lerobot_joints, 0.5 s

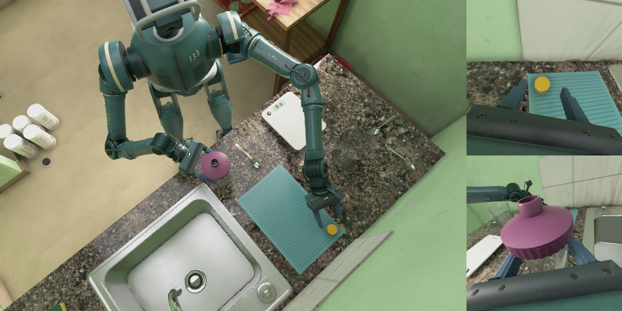R joints 40 21 -38 120 -138 57 10, 494 32 1055, 59 76 -27, 79 -61 -1, 78. L joints 100 35 -119 55 -103 33 43, 755 360 971, 75 11 -65, 13 -99 -1, 64. Torso joints 364. Base. Camera 819 43 2074, -33 5 -94, 27 96 -4
{"right_j1.pos": 40.0, "right_j2.pos": 21.0, "right_j3.pos": -37.9, "right_j4.pos": 120.1, "right_j5.pos": -138.4, "right_j6.pos": 57.2, "right_j7.pos": 10.1, "right_grip.pos": 71, "left_j1.pos": 99.5, "left_j2.pos": 35.3, "left_j3.pos": -119.0, "left_j4.pos": 54.8, "left_j5.pos": -103.0, "left_j6.pos": 33.3, "left_j7.pos": 43.4, "left_grip.pos": 58, "t1.pos": 363.9, "forward.pos": 0.0, "left.pos": 0.0, "turn_left.pos": 0.0}

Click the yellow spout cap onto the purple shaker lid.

{"right_j1.pos": 40.0, "right_j2.pos": 21.1, "right_j3.pos": -37.9, "right_j4.pos": 120.1, "right_j5.pos": -138.4, "right_j6.pos": 57.2, "right_j7.pos": 10.1, "right_grip.pos": 59, "left_j1.pos": 99.1, "left_j2.pos": 34.1, "left_j3.pos": -119.8, "left_j4.pos": 54.0, "left_j5.pos": -106.0, "left_j6.pos": 33.4, "left_j7.pos": 48.2, "left_grip.pos": 58, "t1.pos": 363.8, "forward.pos": 0.0, "left.pos": 0.0, "turn_left.pos": 0.0}
